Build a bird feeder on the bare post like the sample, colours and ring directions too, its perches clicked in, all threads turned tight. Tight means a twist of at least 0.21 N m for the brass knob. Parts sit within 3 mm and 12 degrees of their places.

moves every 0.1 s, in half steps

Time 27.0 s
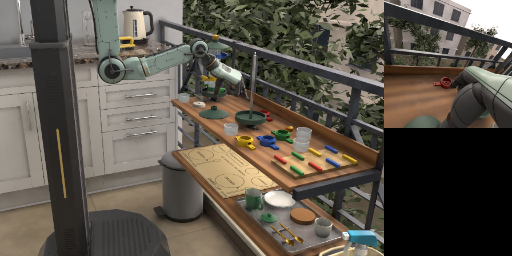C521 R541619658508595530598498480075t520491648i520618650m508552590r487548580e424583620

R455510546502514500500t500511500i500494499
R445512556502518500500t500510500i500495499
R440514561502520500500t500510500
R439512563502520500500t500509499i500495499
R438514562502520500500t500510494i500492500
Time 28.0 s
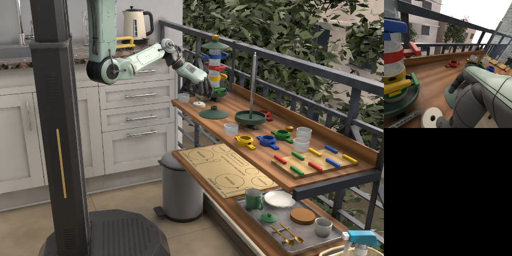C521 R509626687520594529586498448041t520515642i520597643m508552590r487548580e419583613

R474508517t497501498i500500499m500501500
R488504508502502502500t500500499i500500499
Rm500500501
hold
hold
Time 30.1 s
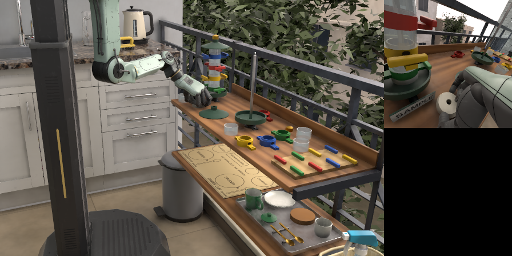C521 R509641694519593530584500446032t521521632i521592634m508552590r487548579e423583618

Rt499501503i500499503m500500499
Rt499502504i500497503m500500496r500501497
Rr500500496
Rt500503499i500496498m500500496
Rt500503498m500500496r500500497
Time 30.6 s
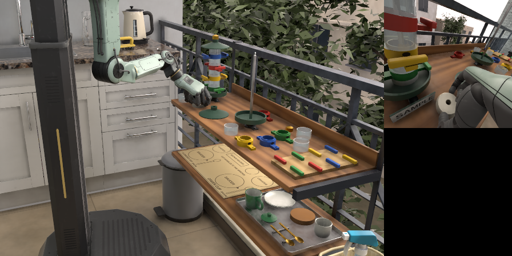C521 R509640694520593530584500446031t521521635i521591636m508553585r487548576e423583618

Rm500500496r500501497
Rm500500497
R500500500r500501498
R500490500
R500478500
R500472500t501503499i500498499m500500499
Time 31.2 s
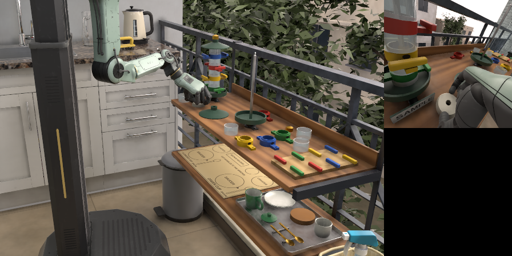C521 R508638694520593530584500446030t521522634i521590635m508553582r487550572e423583617

R503468497i500497499m500500498r500500499
R508462490t501504499m500501497r500501498
R515454479500498500500t500505499i500496499r500501498
R524442466m500501497r500501498
R532432456500496500500r500501498
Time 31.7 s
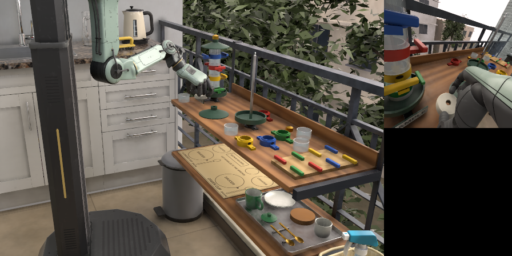C521 R512626689519593530585500447031t521522633i521590635m508554578r487551570e421583616

R538426449500496500500i501495498m500500498
R543422444500496500500r500501498
R545422444500496500500
R544422446498496500500
R546420448498496500500
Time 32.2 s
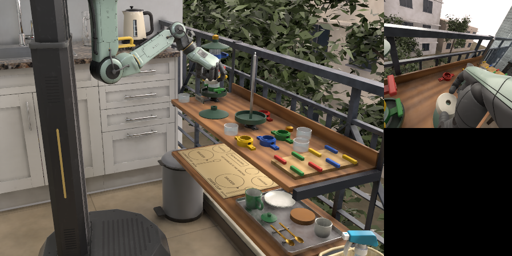C521 R523605674517593531587501451031t521522633i521590634m508554576r487552567e421583618

R547420451
R548420449500496498500
R548422449
R550422447498496500500
R551424445498496500500
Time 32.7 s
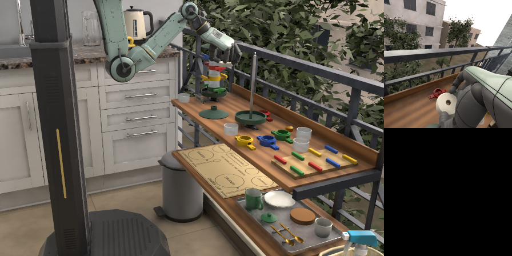C521 R536583660516593532589500455031t521522633i521590634m508554576r487552567e435582625

R551428442498496500500
R552432438500496500500
R554438432500496500500
R552444429498496500500
R548456430498496500500t501506498
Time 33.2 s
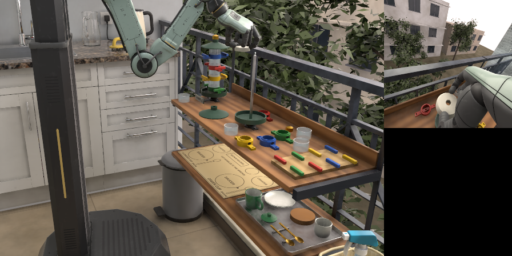C521 R551565642515593533591500459031t521522633i521590634m508554576r487552567e457578625

R543468435498496500500
R534484448
R525500460500498500500
R513514478
R504522491
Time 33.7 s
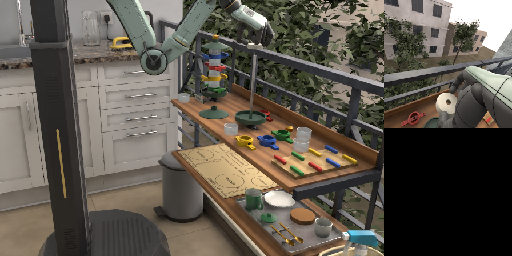C521 R559562629513593533592500462031t522522633i521590634m508554576r487552567e465574619

R500516498
hold
hold
R500504500
R500508500
